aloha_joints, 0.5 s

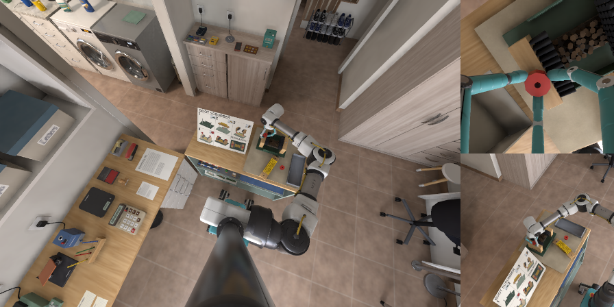R joints 80 19 -98 79 82 -77 -150, 647 -47 132, 0 0 -100, -86 -51 0, 30, tips 0 -21 198, 19 11 199, -18 12 199. Torso joints 506. Base. Camera 31 13 1185, 34 13 -93, 34 -94 0
[1.397, 0.336, -1.707, 1.371, 1.437, -1.347, -2.615, 0.17, 0.000, -0.021, 0.198, 0.019, 0.011, 0.199, -0.018, 0.012, 0.199, 0.506, 0.000, 0.000, 0.000]

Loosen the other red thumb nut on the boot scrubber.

[1.390, 0.337, -1.695, 1.371, 1.430, -1.354, -2.409, 0.21, 0.000, -0.024, 0.198, 0.022, 0.013, 0.200, -0.022, 0.014, 0.199, 0.506, 0.000, 0.000, 0.000]
